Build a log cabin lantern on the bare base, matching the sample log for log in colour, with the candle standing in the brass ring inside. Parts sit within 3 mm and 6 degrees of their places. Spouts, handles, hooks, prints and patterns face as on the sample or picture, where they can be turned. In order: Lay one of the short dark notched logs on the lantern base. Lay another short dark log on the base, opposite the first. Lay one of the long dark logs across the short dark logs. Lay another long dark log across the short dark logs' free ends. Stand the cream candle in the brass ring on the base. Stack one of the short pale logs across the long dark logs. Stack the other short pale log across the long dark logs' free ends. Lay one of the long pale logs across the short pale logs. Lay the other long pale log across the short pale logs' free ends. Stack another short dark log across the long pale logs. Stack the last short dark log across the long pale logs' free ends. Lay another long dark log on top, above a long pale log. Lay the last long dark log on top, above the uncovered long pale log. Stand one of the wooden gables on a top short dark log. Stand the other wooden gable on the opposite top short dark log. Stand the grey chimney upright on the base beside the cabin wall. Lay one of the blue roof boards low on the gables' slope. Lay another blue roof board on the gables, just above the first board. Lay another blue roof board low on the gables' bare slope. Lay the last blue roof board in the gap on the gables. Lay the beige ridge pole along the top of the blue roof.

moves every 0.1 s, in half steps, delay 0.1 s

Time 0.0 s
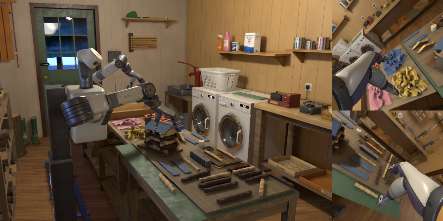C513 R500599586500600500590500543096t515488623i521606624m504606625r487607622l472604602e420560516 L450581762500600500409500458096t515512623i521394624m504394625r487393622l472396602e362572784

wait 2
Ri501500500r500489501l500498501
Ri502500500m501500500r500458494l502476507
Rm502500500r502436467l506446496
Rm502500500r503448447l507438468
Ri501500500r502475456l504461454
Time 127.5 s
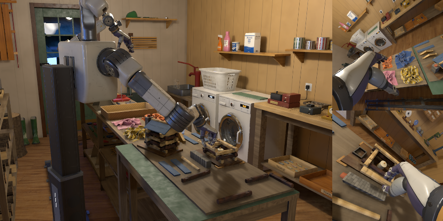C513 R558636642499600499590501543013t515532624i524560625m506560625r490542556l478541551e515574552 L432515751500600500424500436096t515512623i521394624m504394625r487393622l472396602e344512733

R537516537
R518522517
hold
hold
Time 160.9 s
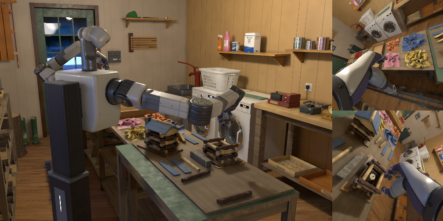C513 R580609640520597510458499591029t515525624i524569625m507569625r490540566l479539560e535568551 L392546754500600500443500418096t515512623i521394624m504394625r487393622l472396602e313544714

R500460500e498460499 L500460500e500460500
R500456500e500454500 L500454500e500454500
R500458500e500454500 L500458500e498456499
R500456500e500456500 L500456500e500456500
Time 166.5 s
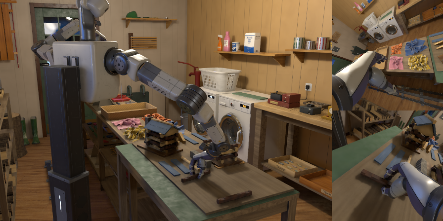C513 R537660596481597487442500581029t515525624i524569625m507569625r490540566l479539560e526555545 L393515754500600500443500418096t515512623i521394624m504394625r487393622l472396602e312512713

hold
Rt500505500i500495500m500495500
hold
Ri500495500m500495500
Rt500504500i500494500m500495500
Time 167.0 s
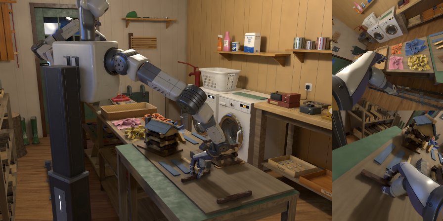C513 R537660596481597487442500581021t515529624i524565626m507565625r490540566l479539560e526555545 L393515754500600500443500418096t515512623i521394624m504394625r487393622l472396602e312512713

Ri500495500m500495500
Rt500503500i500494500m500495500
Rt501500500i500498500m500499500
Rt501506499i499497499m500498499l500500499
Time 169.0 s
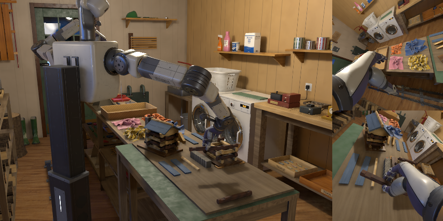C513 R552630616477597497491500600013t515532624i524560626m507560625r490541557l478541551e530536540 L393515754500600500443500418096t515512623i521394624m504394625r487393622l472396602e312512713

R540494550501540498500
R540494550501542498500
R540494550500542500500e507510519
R539494552502542501500e510510524
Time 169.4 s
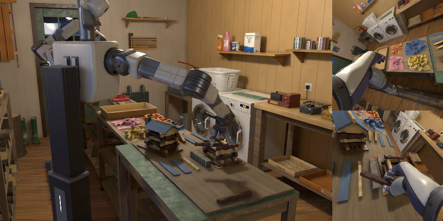C513 R561629626478597504520501598013t515532624i524560626m507560625r490543556l478541551e530539543 L393515754500600500443500418096t515512623i521394624m504394625r487393622l472396602e312512713

R540494550501540498500
R540496550500540500500
R539494552500542500500
R538496550500542500500
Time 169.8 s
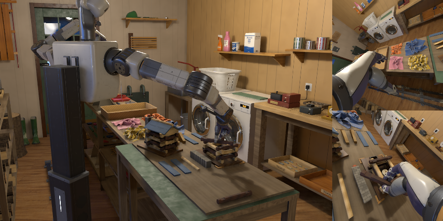C513 R569628637480597510547500588013t515532624i524560626m507560625r490543556l478541551e532542548 L393515754500600500443500418096t515512623i521394624m504394625r487393622l472396602e312511713

R539494552501542498500
R540494550500540500500
R540494550500542500500
R540496550501542498500
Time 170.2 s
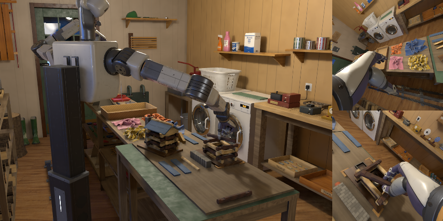C513 R577627648483597516570501571013t515532624i524560626m507560625r490543556l478541551e534545555 L393515754500600500443500418096t515512623i521394624m504394625r487393622l472396602e312511713

R538500550501540498500
R537506548499540498500
R531512540498532499500
R520522526500520500500
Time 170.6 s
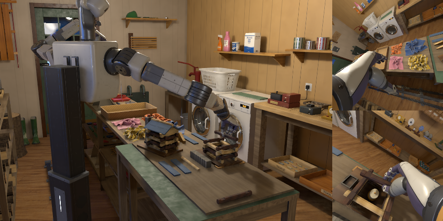C513 R585628658489598519587500549013t515532624i524560626m507560625r490543556l478541551e534553565 L393515754500600500443500418096t515512623i521394624m504394625r487393622l472396602e312511713

R509522511500510500500
R503514503
R502504501501502498500
R500502500
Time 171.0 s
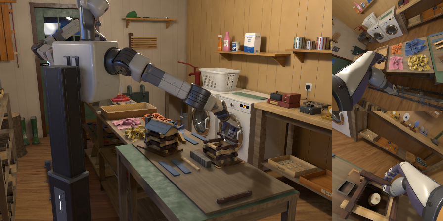C513 R587631661490598520590500543013t515532624i524560626m507560625r490543556l478541551e534557570 L393515754500600500443500418096t515512623i521394624m504394625r487393622l472396602e312511713

hold
hold
hold
hold
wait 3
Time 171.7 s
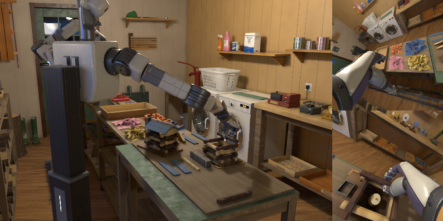C513 R587631661491598520591500542013t515532624i524560626m507560625r490543556l478541551e533557570 L393515754500600500443500418096t515512623i521394624m504394625r487393622l472396602e312511713

R501500498
hold
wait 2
R499508502502502499500t501514496
R497516503505502497500
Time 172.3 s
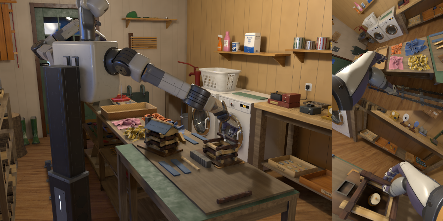C513 R587631661491597520591499542013t515532624i524560626m507560625r490543556l478541551e533557570 L393515754500600500443500418096t515512623i521394624m504394625r487393622l472396602e312511713

R497516503
hold
R502506501
R500510500
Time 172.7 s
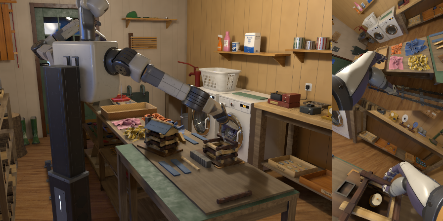C513 R587634661492597522591498541013t515532624i524559626m507560625r490543556l478541551e533559571 L393515754500600500443500418096t515512623i521394624m504394625r487393622l472396602e312511713

R498510499
R500506500
hold
hold
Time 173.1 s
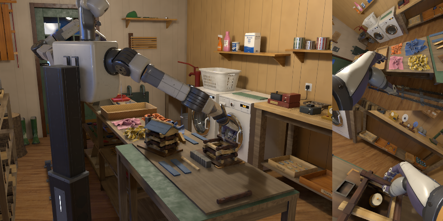C513 R587636661492597522591498541013t515532624i524559626m507560625r490543556l478541551e532560571 L393515754500600500443500418096t515512623i521394624m504394625r487393622l472396602e312511713

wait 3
Rt500508498i499496499m500496499
Rt500501500i500499500m500499500
Rt500498500i500502500m500502500
Rt500496500i500504500m500504500
Rt500492499i500510499m500509499r500499502l500499501
Rt500493500r500497503l500499504
Rt500497500i500505500r500498506l500499503
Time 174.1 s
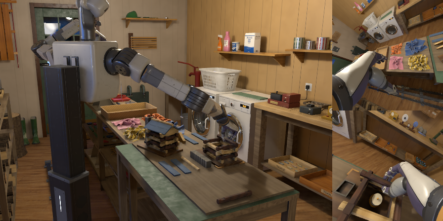C513 R587636661492597522591498541022t515527624i524564626m507564626r490543556l478541551e532560571 L393515754500600500443500418096t515512623i521394624m504394625r487393622l472396602e312511713

Ri500501500m500501500r500499504l501499505
Rt500502500l500500503
Rr500500502l500500503
R500490500r500500502l500500502
